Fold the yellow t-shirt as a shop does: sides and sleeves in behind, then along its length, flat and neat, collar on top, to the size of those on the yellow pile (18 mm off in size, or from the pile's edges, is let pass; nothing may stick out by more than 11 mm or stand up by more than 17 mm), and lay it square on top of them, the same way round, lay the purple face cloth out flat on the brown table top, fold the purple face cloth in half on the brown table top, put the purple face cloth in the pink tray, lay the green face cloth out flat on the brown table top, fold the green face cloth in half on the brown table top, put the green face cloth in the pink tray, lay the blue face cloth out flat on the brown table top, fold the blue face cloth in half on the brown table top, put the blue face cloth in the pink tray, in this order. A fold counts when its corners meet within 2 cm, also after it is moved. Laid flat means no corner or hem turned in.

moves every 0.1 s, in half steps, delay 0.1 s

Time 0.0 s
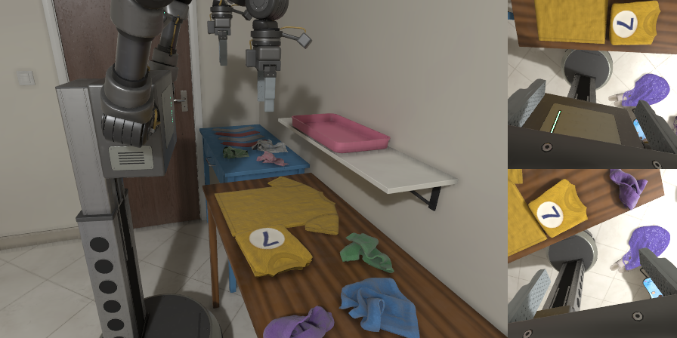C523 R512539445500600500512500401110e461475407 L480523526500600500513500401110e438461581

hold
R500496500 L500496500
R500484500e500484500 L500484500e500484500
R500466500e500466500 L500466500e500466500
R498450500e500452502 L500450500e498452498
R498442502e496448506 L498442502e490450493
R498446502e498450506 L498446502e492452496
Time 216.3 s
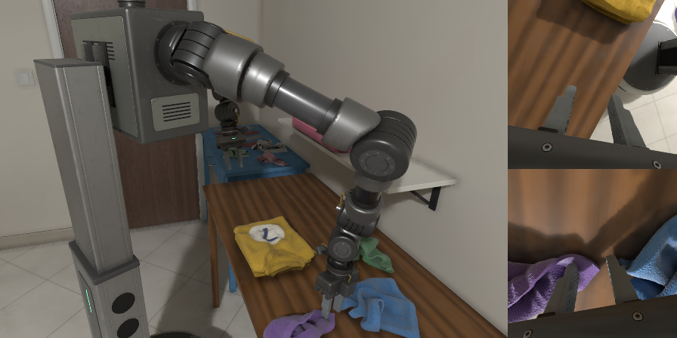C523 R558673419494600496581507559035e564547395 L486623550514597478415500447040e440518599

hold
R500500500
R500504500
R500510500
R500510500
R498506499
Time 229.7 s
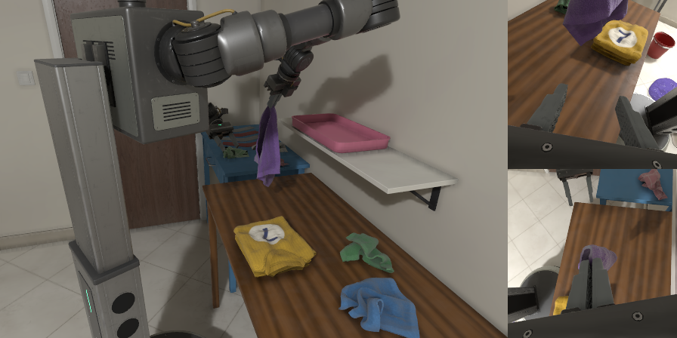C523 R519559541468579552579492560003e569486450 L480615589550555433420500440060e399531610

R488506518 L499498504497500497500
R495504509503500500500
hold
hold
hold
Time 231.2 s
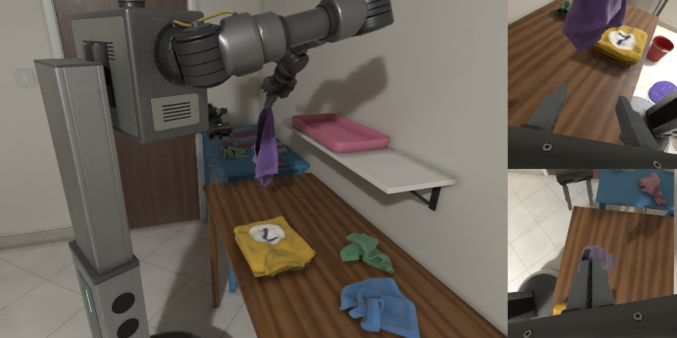C523 R517560544468578553579491560003e567487454 L479615590551553432420500440060e398532609

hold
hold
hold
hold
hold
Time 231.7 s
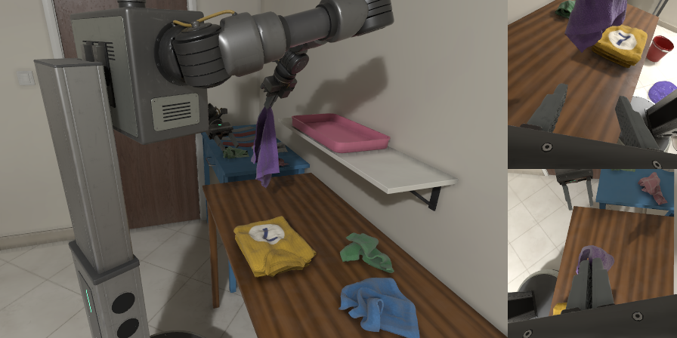C523 R517560544468578553579491560003e567487454 L479615590551553432420500440060e398532609

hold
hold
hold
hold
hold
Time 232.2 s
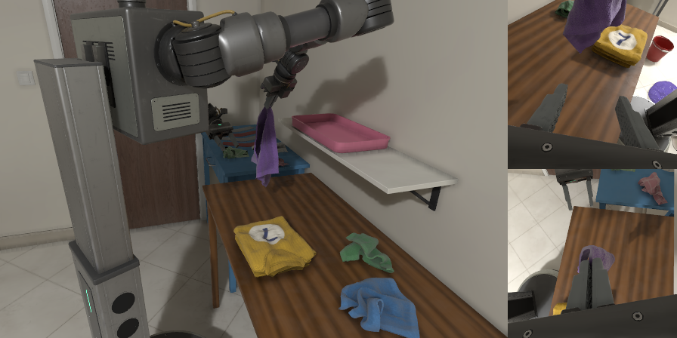C523 R517560544468578553579491560003e567487454 L479615590551553432420500440060e398532609

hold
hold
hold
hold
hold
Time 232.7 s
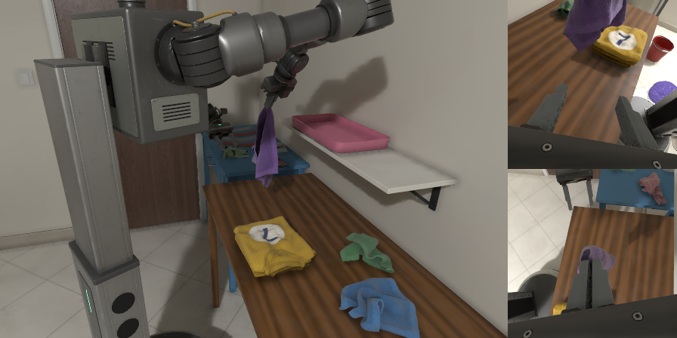C523 R517560544468578553579491560003e567487454 L479615590551553432420500440060e398532609

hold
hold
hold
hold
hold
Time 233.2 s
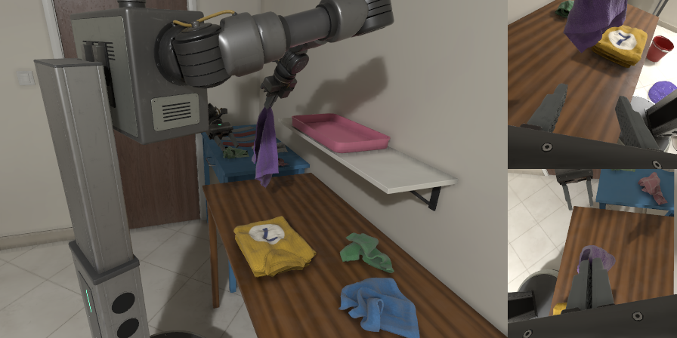C523 R517560544468578553579491560003e567487454 L479615590551553432420500440060e398532609

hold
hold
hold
R500500500500498497500
R500500500499494494500
R500500500500488490500
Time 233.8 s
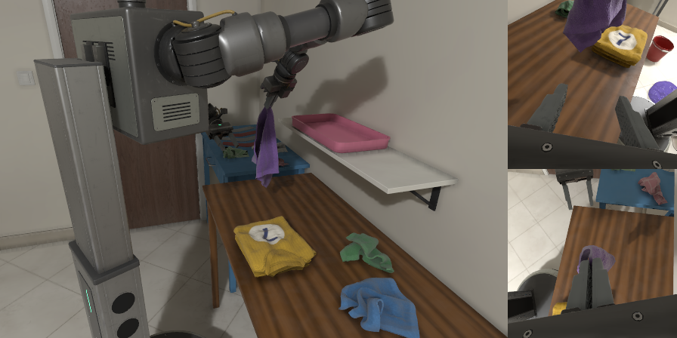C523 R517560544468579553579491561003e567487454 L479615590551553432420500440060e398532609

R501502498500484487500
R501502498501480483500
R500502500502478481500
R500502500501474480500
R502502501500472477500
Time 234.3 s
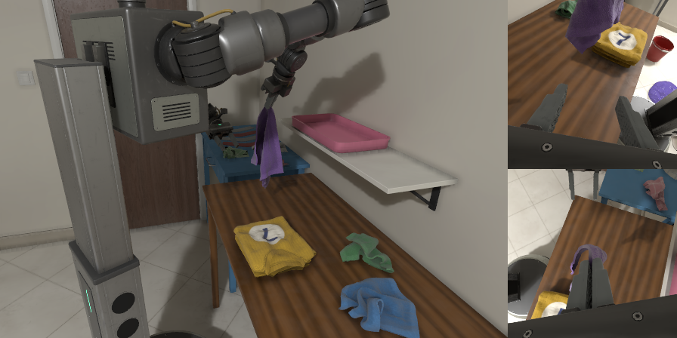C523 R517560544471582549566481572003e565484457 L479615590551553432420500440060e398532609

R500502500499470476500
R500504500499470476500
R500504500499472476500
R500502500502472476500e477470522
R498502499500470477500
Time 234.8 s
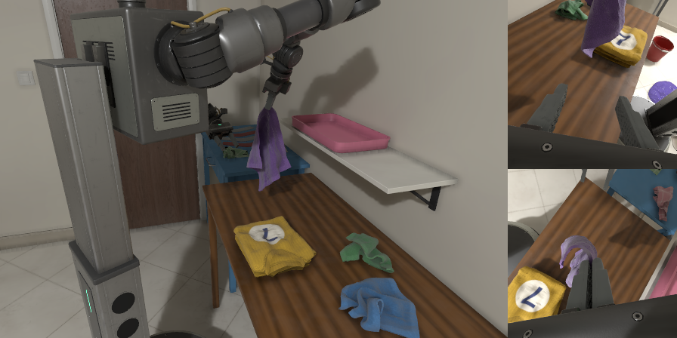C523 R517561544477588541541470586003e561479463 L479615590551553432420500440060e398532609

R501502498500470477500
R500504500499470476500
R500504500500472477500
R500502500500472477500
R498502499500470477500
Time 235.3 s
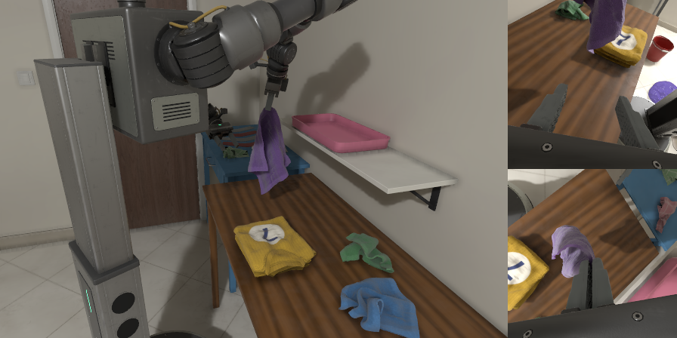C523 R517562544485592537512465593003e555473468 L479615590551553432420500440060e398532609

R498502499499468479500
R501504498500466482500
R501504498499466486500
R500502500499466486500
R498502499499466486500e483484512
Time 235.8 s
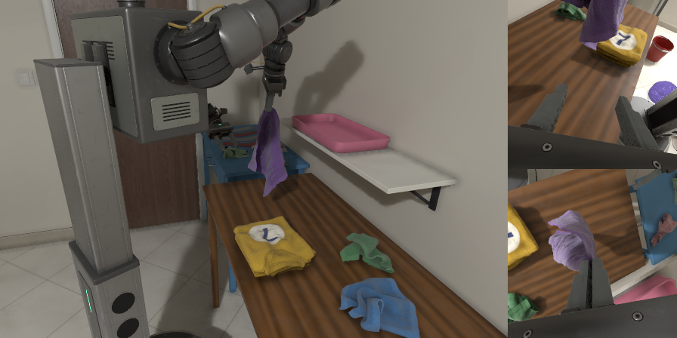C523 R517563544490594533480466592003e551470472 L479615590551553432420500440060e398532609

R498502499499464486500
R498502499497464487500
R497502500497466487500
R498504499499466486500
R498502499499466486500
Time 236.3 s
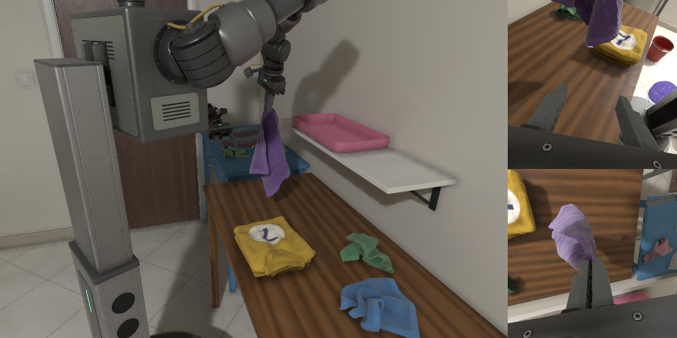C523 R517564544492596528450471582003e548467475 L479615590551553432420500440060e398532609

R498502499499464486500
R497502500499464486500
R497502497499466486500e477486512
R497502497499466486500
R498502499499464486500
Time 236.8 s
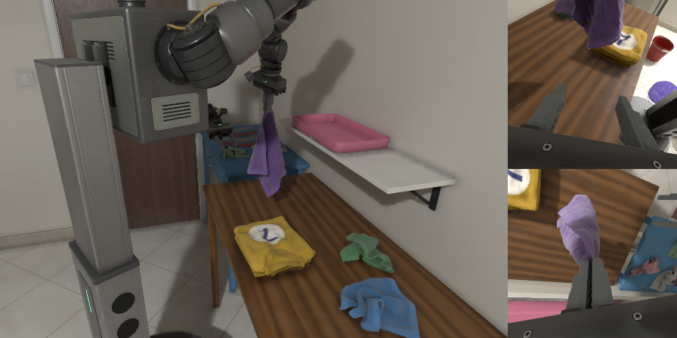C523 R516564544495597525425480563003e543465478 L479615590551553432420500440060e398532609

R498502499499466486500
R498502499497466487500
R498504499496464489500
R498504499498464490500
R498504499498464493500
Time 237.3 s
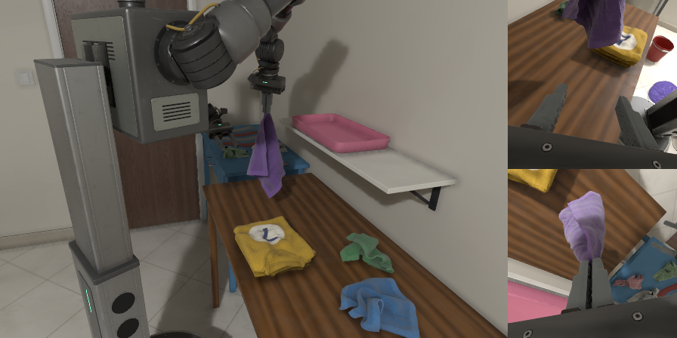C523 R516565544498598522408490538003e539463480 L479615590551553432420500440060e398532609

R498502499498464493500e487490507
R498502499498464493500
R498502499498462490500
R498502499496462492500 L500500500
R497502500496464492500
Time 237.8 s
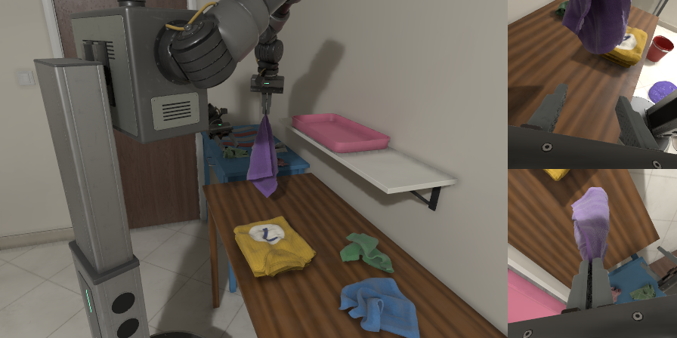C523 R515566544499598519400497507003e536461482 L479615590551553432420500440060e398532609

R498504499498464493500e496504505
R498504499498464493500e502510504
R500502497498464493500
R498502499498466493500
R498502499498468493500
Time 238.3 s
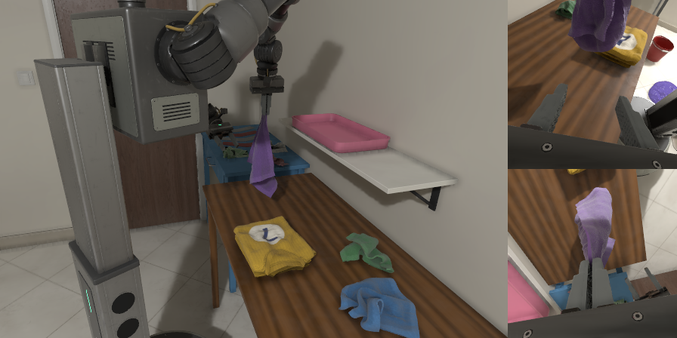C523 R515567543499599516403503476003e535462483 L480615590551553432420500440060e398532609

R497502500498472493500
R497502500498478493500
R500502500498484496500
R501500498500488497500
hold
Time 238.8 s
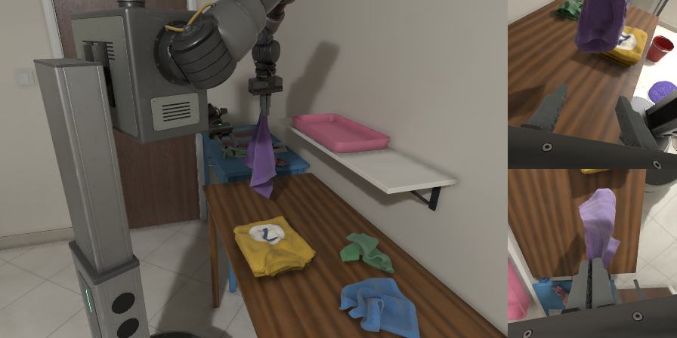C523 R515567544501599515410507457003e532461485 L479615590551553432420500440060e398532609

hold
hold
hold
hold
hold
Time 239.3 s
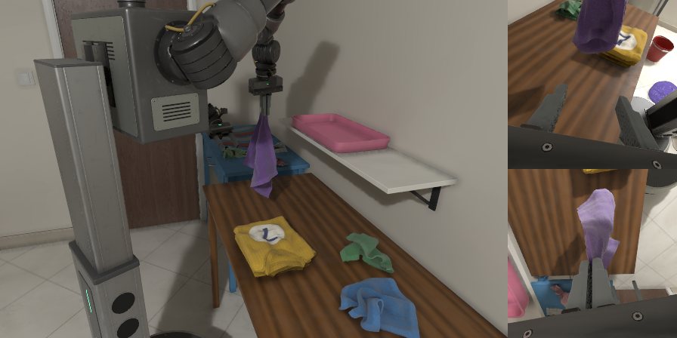C523 R515567543501599515411508455003e532461485 L479615590551553432420500440060e398532609

hold
hold
hold
hold
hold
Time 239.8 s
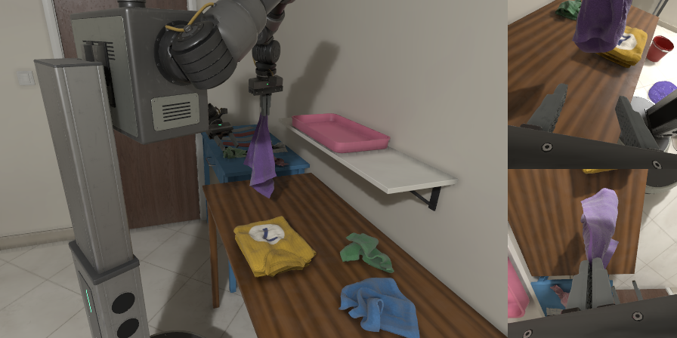C523 R515567543501599515411508455003e532461485 L479615590551553432420500440060e398532609

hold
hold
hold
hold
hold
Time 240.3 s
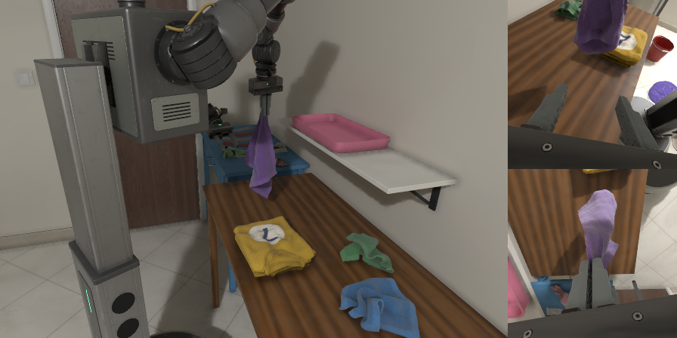C523 R515567543501599515411508455003e532461485 L479615590551553432420500440060e398532609

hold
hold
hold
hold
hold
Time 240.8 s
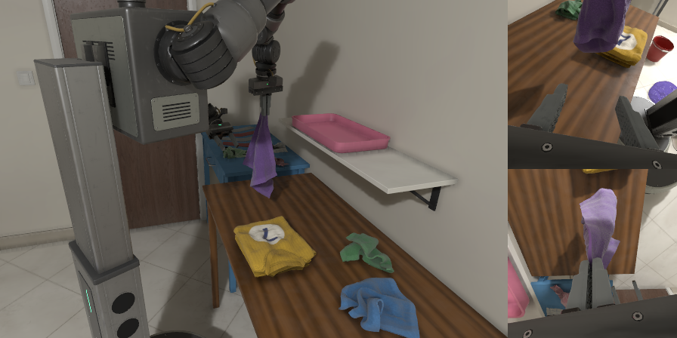C523 R515567543501599515411508456003e532461485 L479615590551553432420500440060e398532609

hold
L498500499500500500493
L496498492501498498500
L493496484501494498500
L488494470501490496500e462494503
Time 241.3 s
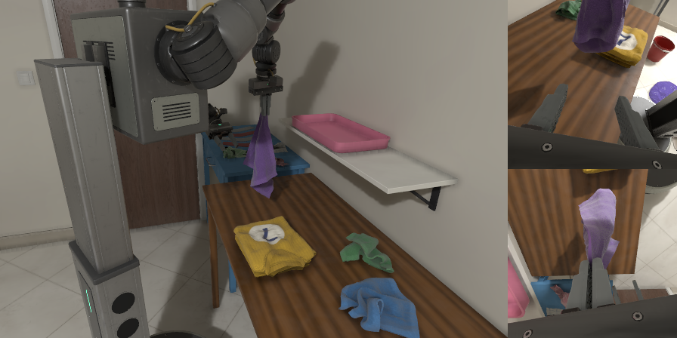C523 R515567543501599515411508455003e532461485 L479615589552553433421501439054e398532609

L487492459503486493493e448498501
L488492451503482490500e436504497
L489490447504478488494
L493492445504476488500
L499494445504476488500
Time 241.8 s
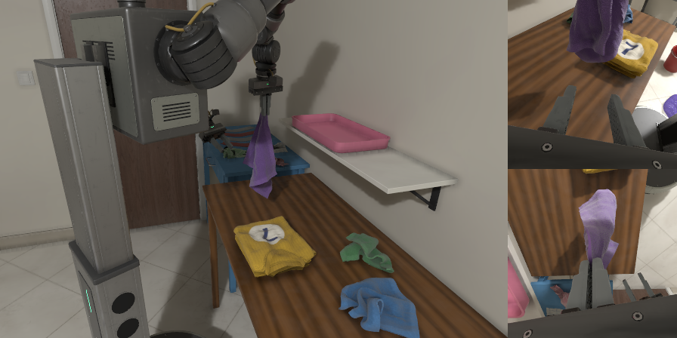C523 R515567543501599515411508455003e532461485 L476613579565551443431508428040e385533609

L506496445503474487500
L510498446504474485500
L513500446506474487500
L519502448504474488500
L528506453503476490500
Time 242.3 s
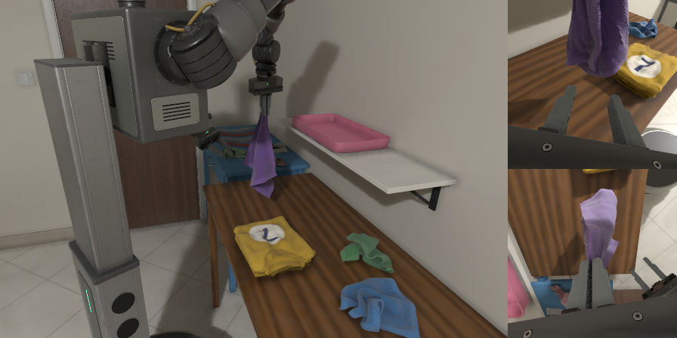C523 R515567543501599515411508456003e532461485 L478613565580545461449518416040e375540606

L537512461503478490500e525550485
L544514471503482490500
L543516478502486491500
L535514485502488494500
L524510489
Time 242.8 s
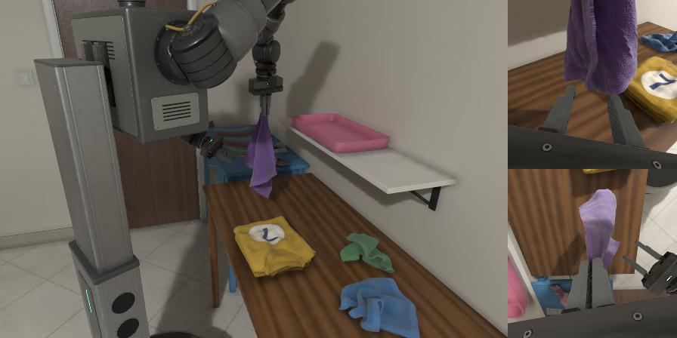C523 R515567543501599515411508456003e532461485 L488616557589539476465523409040e381552602

L512504494501496498500
hold
hold
L500500500
R500500500
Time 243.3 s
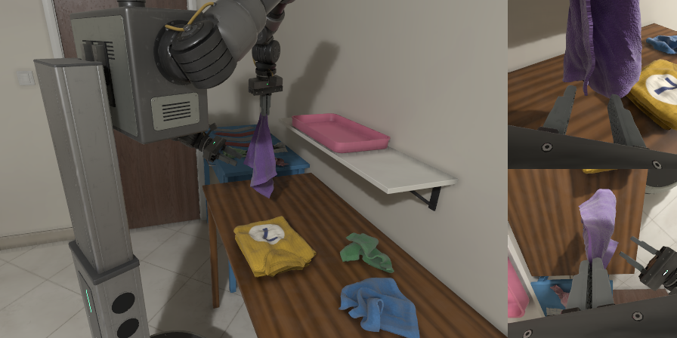C523 R515567543501599515411508455003e532461485 L490617556590538478468524409040e383556600

hold
hold
hold
hold
hold
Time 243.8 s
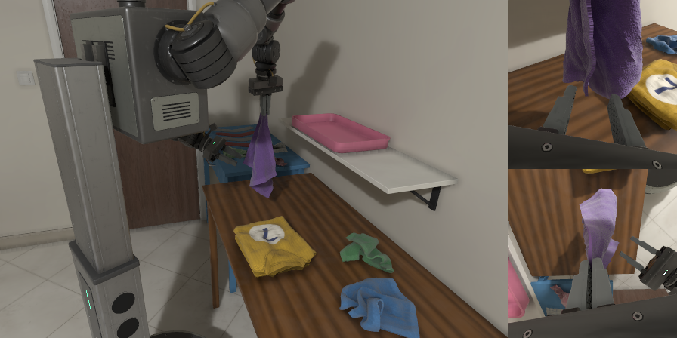C523 R515567543501599515411508456003e532461485 L490617556590538478468524409040e383556600

hold
hold
hold
hold
hold
hold
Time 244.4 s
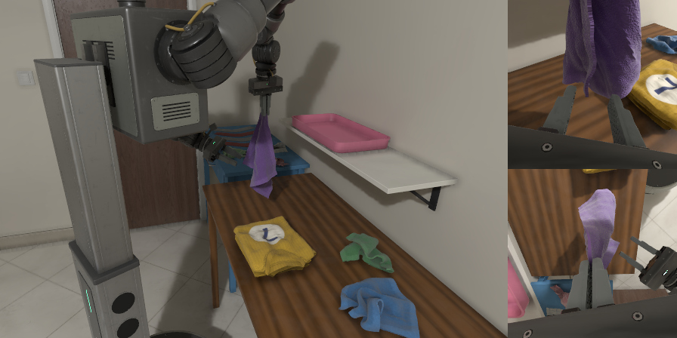C523 R515567543501599515411508455003e532461485 L490617556590538478468524409040e383556600

hold
hold
hold
hold
hold
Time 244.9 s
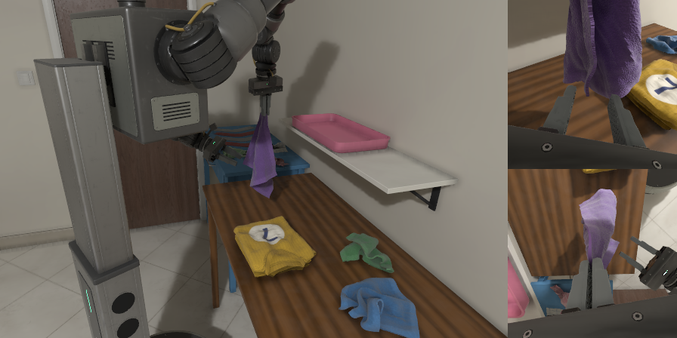C523 R515567543501599515411508455003e532461485 L490617556590538478468524409040e383556600

hold
L508502499500500500494
L517506498
L525510497
L528512497
L530512498
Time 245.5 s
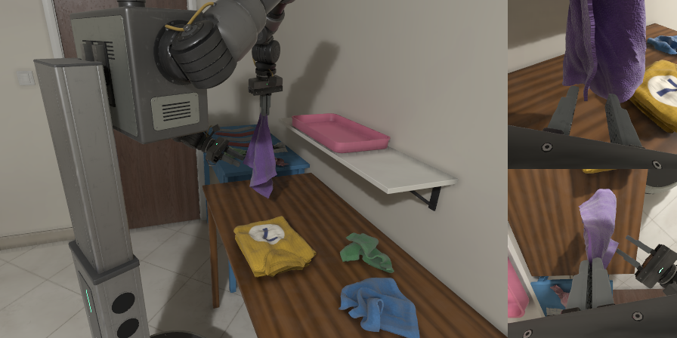C523 R515567543501599515411508456003e532461485 L494618556590538478468524409034e386557600

L531512497
L527510499
L523508498
hold
hold
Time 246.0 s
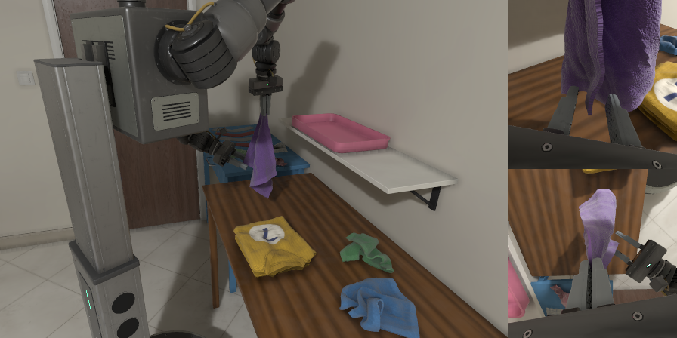C523 R515567543501599515411508455003e532461485 L500621556590538478468524409034e392560598

L500500500
hold
hold
L500500500500500500493
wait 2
L500500500500500500493
